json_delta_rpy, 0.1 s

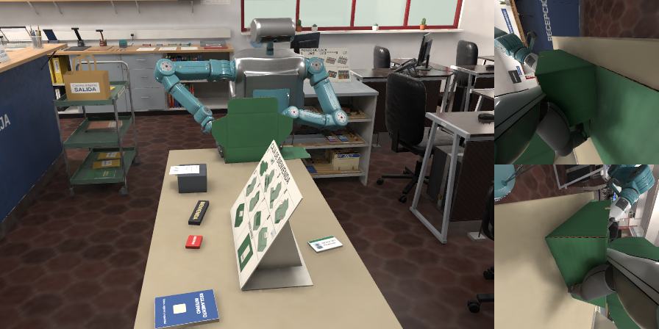R 418 -288 19, 64 -14 -75, 17 99 -4, 4, tips 14 43 124, 21 61 123, 4 63 123. L 427 -45 25, 78 -3 -63, 7 100 3, 0, tips 17 -35 107, 20 -48 107, 6 -48 66. Base. Camera 2173 -489 715, -91 16 -39, 18 98 0

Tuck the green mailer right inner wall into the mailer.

{"right": {"grip": 0.00, "thumb": {"thumb_x": -0.1, "thumb_y": 0.9, "thumb_z": -1.0}}}
